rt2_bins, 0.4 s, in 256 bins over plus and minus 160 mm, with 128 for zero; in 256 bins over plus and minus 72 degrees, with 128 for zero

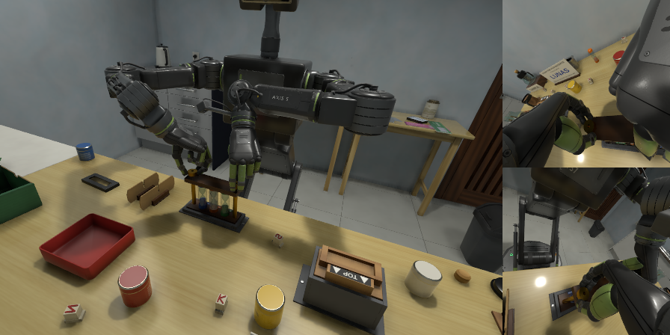R 424 -65 133, -1 0 -100, -70 71 1, 22, tips 15 28 124, 24 64 126, 7 65 125, -10 43 56, -22 42 51. L 426 69 132, -1 0 -100, -89 -45 1, 22, tips 15 -27 124, 24 -64 126, 6 -64 125, -10 -43 56, -22 -41 51. Base. Camera 913 278 466, -83 -29 -48, -37 93 7

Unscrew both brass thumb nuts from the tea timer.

0 128 127 129 127 127 71 179 128 127 128 128 130 128 128 129 128 128 127 131 128 127 131 128 127 129 126 128 71 179 128 130 128 128 125 128 128 126 128 128 128 131 128 129 131 128 128 128
